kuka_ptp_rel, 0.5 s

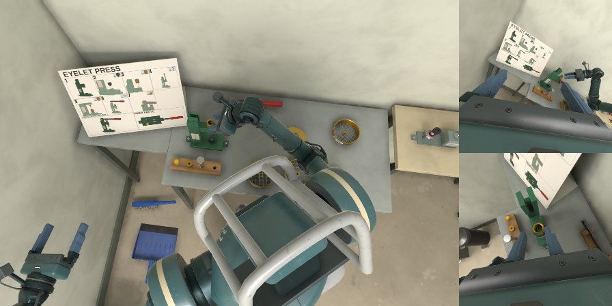R joints 28 19 -24 116 -141 95 -3, 483 -90 1026, 41 41 -81, 70 -71 0, 36. L joints -16 36 63 121 -74 86 -16, 336 419 1178, 77 -57 -30, -46 -81 36, 110. Torso joints 492. Base. Camera 77 81 1999, 28 -16 -95, -48 -88 1

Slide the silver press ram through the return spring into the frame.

R: PTP_REL {A1 -7.91, A2 -0.70, A3 -4.39, A4 5.42, A5 2.44, A6 -7.10, A7 -7.86}
R: GRIP(42.2)
L: PTP_REL {A1 0.00, A2 -0.01, A3 -0.05, A4 -0.01, A5 -0.03, A6 -0.02, A7 -0.02}
